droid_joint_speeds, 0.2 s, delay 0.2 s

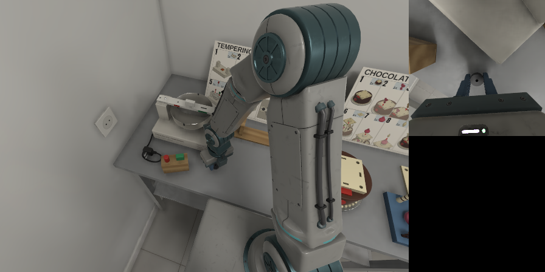R joints -35 30 9 135 -17 15 11, 320 241 28, 1 1 -100, 74 -68 0, 28. Torso joints 579. Base. Camera -8 175 719, 53 18 -83, 33 -95 0

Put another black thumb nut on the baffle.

[0.60, -0.39, 0.73, -0.28, 0.14, 0.75, -1.38, 1.00, 0.000, 0.000, 0.000, 0.00]
